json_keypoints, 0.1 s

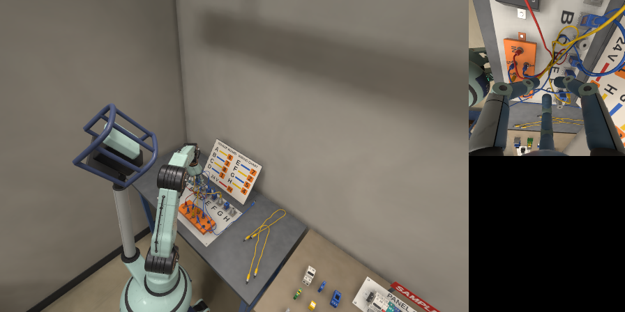R 385 269 195, 3 -9 -100, 93 -35 6, 28, tips 0 -22 146, 19 11 147, -19 11 147. Base. Camera -188 -476 1191, 60 48 -64, 67 -74 7
{"arm": {"points": [381.9, 279.7, 314.5, 362.7, 277.0, 193.7, 407.3, 260.2, 196.4], "thumb": [0.0, -22.2, 146.1], "index": [19.3, 10.7, 147.0], "middle": [-18.5, 10.6, 146.7]}, "base": [0.0, 0.0, 0.000]}

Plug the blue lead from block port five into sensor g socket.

{"arm": {"points": [381.4, 277.8, 315.1, 362.4, 275.2, 194.3, 406.7, 258.5, 197.0], "thumb": [0.0, -22.0, 146.0], "index": [19.5, 10.7, 147.0], "middle": [-18.1, 10.6, 146.8]}, "base": [16.5, 17.5, 0.000]}
